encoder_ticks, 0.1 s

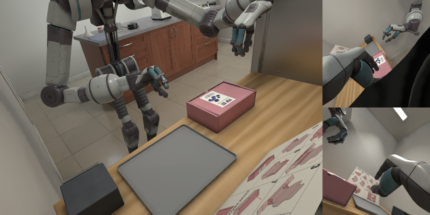R joints 7 30 -39 123 95 56 -90, 571 -131 1001, 93 -15 -34, 33 -6 94, 11, tips 22 36 153, 23 80 155, 9 54 93. L joints 63 29 -28 85 82 -101 -54, 720 169 1094, 0 -1 -100, 3 100 -1, 29, tips 22 -33 153, 30 -83 155, 6 -82 154. Torso joints 546. Base. Camera 1120 -558 1363, -68 49 -54, 65 75 -14
2133,2385,1604,3448,3129,2684,1029,11,22,36,153,23,80,155,9,54,93,2769,2377,1731,3014,2978,900,1430,29,22,-33,153,30,-83,155,6,-82,154,546,0,0,2048

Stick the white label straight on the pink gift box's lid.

done
